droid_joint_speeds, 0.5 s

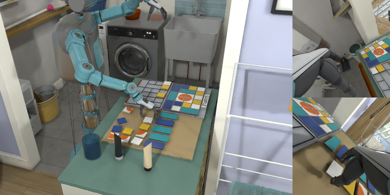R joints 55 69 -81 84 48 -35 51, 493 -475 47, 0 0 -100, 97 -23 0, 64, tips 15 7 125, 21 86 126, 4 86 126. L joints 103 9 -54 72 55 -108 49, 538 62 497, 0 0 -100, -100 0 0, 96, tips 15 12 123, 21 -106 124, 4 -106 125. Torso joints 497. Base. Camera 550 -1942 1084, -4 85 -52, 100 4 -1

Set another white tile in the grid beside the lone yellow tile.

[-0.02, -0.02, 0.00, -0.03, -0.02, 0.03, 0.02, 0.34, 0.000, 0.000, 0.000, 0.000, 0.000, 0.000, 0.000, 0.000, 0.000, 0.00, 0.00, 0.00, 0.00, 0.00, 0.00, 0.00, 0.00, 0.000, 0.000, 0.000, 0.000, 0.000, 0.000, 0.000, 0.000, 0.000, 0.000, 0.000, 0.000, 0.000]
